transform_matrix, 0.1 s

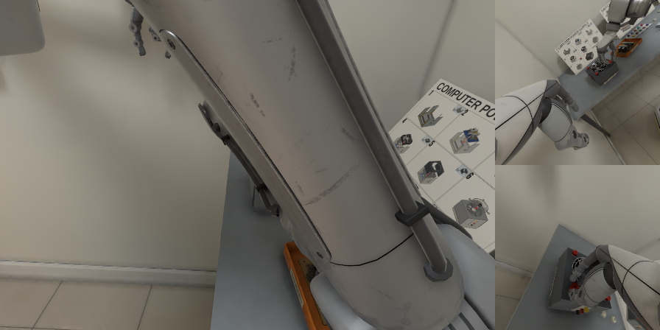R 474 -129 113, 4 0 -100, 91 41 4, 14, tips 16 35 134, 26 64 136, 7 66 135, -12 47 60. L 497 255 272, 0 0 -100, -56 83 0, 31, tips 13 -18 134, 16 -84 136, 7 -47 80, -11 -43 71. Base. Camera -1 -447 438, 69 52 -50, 63 -77 7
right matrix: -0.411 0.910 0.045 0.474 0.911 0.412 0.000 -0.129 -0.019 0.041 -0.999 0.113; gripper: 0.014; thumb: 0.016 0.035 0.134; index: 0.026 0.064 0.136; middle: 0.007 0.066 0.135; ring: -0.012 0.047 0.060
left matrix: -0.828 -0.561 0.000 0.497 -0.561 0.828 -0.002 0.255 0.001 -0.002 -1.000 0.272; gripper: 0.031; thumb: 0.013 -0.018 0.134; index: 0.016 -0.084 0.136; middle: 0.007 -0.047 0.080; ring: -0.011 -0.043 0.071
base: 0.000 0.000 0.000

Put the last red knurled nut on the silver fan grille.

right matrix: -0.801 0.598 0.026 0.475 0.598 0.801 0.034 -0.128 -0.001 0.042 -0.999 0.113; gripper: 0.024; thumb: 0.015 0.031 0.134; index: 0.026 0.070 0.136; middle: 0.007 0.070 0.135; ring: -0.012 0.046 0.065
left matrix: -0.828 -0.561 0.000 0.497 -0.561 0.828 -0.001 0.255 0.001 -0.001 -1.000 0.272; ring: -0.011 -0.044 0.072
